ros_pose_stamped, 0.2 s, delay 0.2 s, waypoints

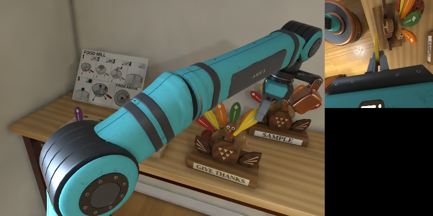R 641 -262 282, -1 16 -99, 100 9 0, 7. Camera -8 -260 606, 79 39 -48, 46 -89 4
pose: {position: {x: 0.6410, y: -0.2617, z: 0.2818}, orientation: {x: -0.673, y: -0.736, z: -0.055, w: 0.057}}
gripper: {position: 0.0072}

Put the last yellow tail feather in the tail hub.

pose: {position: {x: 0.7288, y: -0.3236, z: 0.2489}, orientation: {x: -0.673, y: -0.726, z: -0.096, w: 0.104}}
gripper: {position: 0.0002}
